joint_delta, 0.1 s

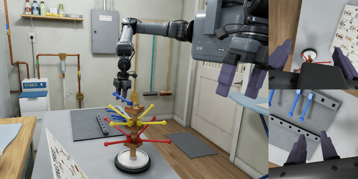R joints 99 46 -123 107 -70 -6 130, 439 -308 210, 0 -15 -99, -34 93 -14, 32. L joints 135 55 -137 94 -72 24 -155, 521 413 434, 12 -9 -99, 98 -15 13, 94. Torso joints 780. Base. Camera 996 673 550, -54 -81 -24, -84 54 4

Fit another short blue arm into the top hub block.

R456540491484510475595500 B500500500
